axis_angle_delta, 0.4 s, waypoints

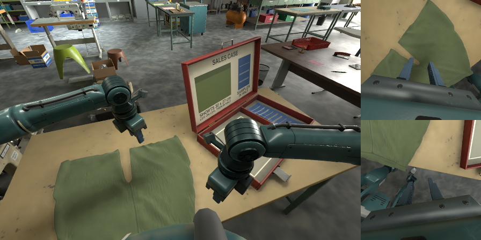R 319 -72 222, 1 0 -100, 79 -62 0, 37. L 482 221 219, 15 -2 -99, -57 -82 -7, 38. Base. Head 8 42. Camera 112 12 650, 74 10 -67, 14 -99 0

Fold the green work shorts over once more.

right position: 0.6 2.7 0.3; rotation: 0.02 0.00 -1.00 12.4
left position: 5.5 -4.1 0.3; rotation: -0.10 -0.12 0.99 19.4
